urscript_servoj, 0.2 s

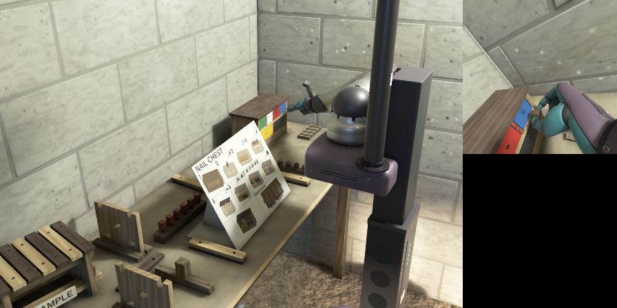R joints 88 90 55 70 -11 -18 14, 536 -572 141, 87 2 -50, 2 -100 0, 8, tips 15 30 124, 15 62 125, 7 45 63, -10 43 56, -22 41 51. Torso joints 823. Base. Camera -397 1360 930, 50 -75 -43, -84 -54 -3
servoj([1.5376, 1.5692, 0.9686, 1.2199, -0.1961, -0.3097, 0.2417])
rq_move(235)
set_thumb([0.015, 0.030, 0.124])
set_index([0.015, 0.062, 0.125])
set_middle([0.007, 0.045, 0.063])
set_ring([-0.010, 0.043, 0.056])
set_little([-0.022, 0.041, 0.051])
set_torso([0.823])
set_base([0.000, 0.000, 0.0000])

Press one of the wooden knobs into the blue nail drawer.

servoj([1.5288, 1.5641, 0.9644, 1.2187, -0.1862, -0.3130, 0.2419])
rq_move(255)
set_thumb([0.017, 0.047, 0.119])
set_index([0.018, 0.045, 0.120])
set_middle([0.006, 0.045, 0.063])
set_ring([-0.010, 0.044, 0.056])
set_little([-0.021, 0.041, 0.051])
set_base([0.000, 0.000, -0.0002])
